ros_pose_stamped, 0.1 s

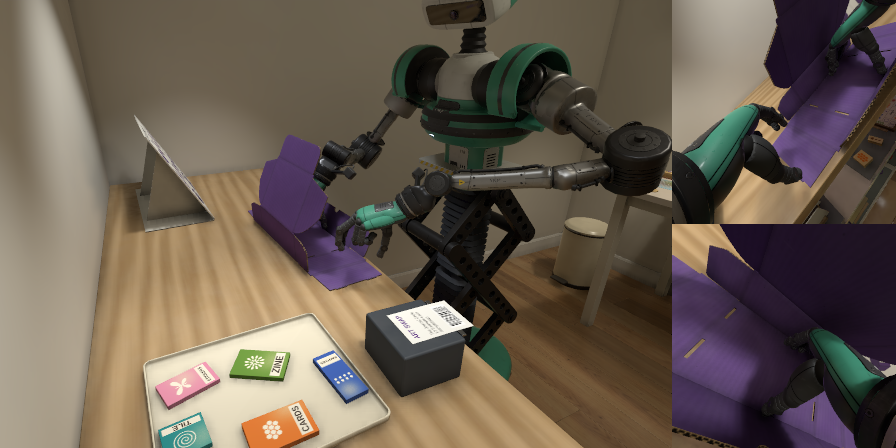R 489 -62 21, 1 0 -100, 100 7 1, 96, tips 15 -12 123, 21 104 125, 4 106 125, -13 107 121, -28 103 103. L 452 188 69, 16 -20 -97, -87 43 -24, 73, tips 15 -3 125, 23 -90 125, 6 -92 125, -10 -40 66, -21 -39 59. Base. Camera 857 893 475, -40 -83 -39, -90 43 1
right_pose: {position: {x: 0.4893, y: -0.0617, z: 0.0212}, orientation: {x: 0.681, y: 0.732, z: 0.006, w: 0.003}}
right_gripper: {position: 0.0960}
right_thumb: {thumb_x: 0.0151, thumb_y: -0.0116, thumb_z: 0.1229}
right_index: {index_x: 0.0213, index_y: 0.1045, index_z: 0.1246}
right_middle: {middle_x: 0.0041, middle_y: 0.1064, middle_z: 0.1255}
right_ring: {ring_x: -0.0125, ring_y: 0.1068, ring_z: 0.1213}
right_little: {little_x: -0.0279, little_y: 0.1033, little_z: 0.1028}
left_pose: {position: {x: 0.4520, y: 0.1881, z: 0.0685}, orientation: {x: -0.520, y: 0.844, z: -0.130, w: 0.016}}
left_gripper: {position: 0.0727}
left_thumb: {thumb_x: 0.0149, thumb_y: -0.0034, thumb_z: 0.1246}
left_index: {index_x: 0.0233, index_y: -0.0903, index_z: 0.1254}
left_middle: {middle_x: 0.0060, middle_y: -0.0919, middle_z: 0.1251}
left_ring: {ring_x: -0.0100, ring_y: -0.0398, ring_z: 0.0657}
left_little: {little_x: -0.0215, little_y: -0.0393, little_z: 0.0594}
base: {forward: 0.0000, left: 0.0000, turn_left: 0.000}

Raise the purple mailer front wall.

right_pose: {position: {x: 0.4813, y: -0.0621, z: 0.0208}, orientation: {x: 0.681, y: 0.732, z: 0.006, w: 0.003}}
right_thumb: {thumb_x: 0.0153, thumb_y: -0.0121, thumb_z: 0.1230}
right_index: {index_x: 0.0213, index_y: 0.1062, index_z: 0.1239}
right_middle: {middle_x: 0.0041, middle_y: 0.1066, middle_z: 0.1254}
right_ring: {ring_x: -0.0124, ring_y: 0.1065, ring_z: 0.1217}
right_little: {little_x: -0.0282, little_y: 0.1045, little_z: 0.1018}
left_pose: {position: {x: 0.4585, y: 0.1808, z: 0.0684}, orientation: {x: -0.574, y: 0.809, z: -0.125, w: -0.007}}
left_gripper: {position: 0.0659}
left_thumb: {thumb_x: 0.0150, thumb_y: -0.0088, thumb_z: 0.1242}
left_index: {index_x: 0.0233, index_y: -0.0874, index_z: 0.1253}
left_middle: {middle_x: 0.0060, middle_y: -0.0868, middle_z: 0.1251}
left_ring: {ring_x: -0.0100, ring_y: -0.0399, ring_z: 0.0655}
left_little: {little_x: -0.0208, little_y: -0.0389, little_z: 0.0586}
